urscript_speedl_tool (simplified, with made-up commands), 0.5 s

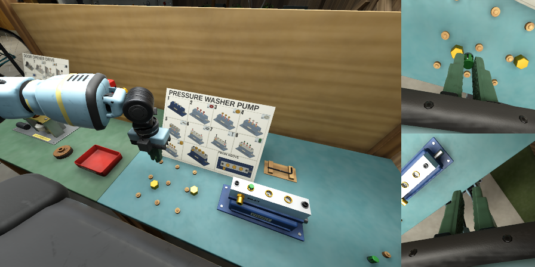R 358 227 79, 1 100 0, 71 0 -70, 13. L -153 412 327, 0 100 0, 98 0 -22, 13. Base. Camera 547, 0 68 73, 100 0 0

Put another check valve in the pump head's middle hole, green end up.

right: speedl(in_tool([0.000, 0.000, 0.000, 0.00, 0.00, 0.00]), a=5)
right: rq_move(224)
left: speedl(in_tool([-0.028, 0.252, -0.093, 0.00, 0.02, 0.08]), a=5)
left: rq_move(255)
set_base([0.000, 0.000, 0.000])
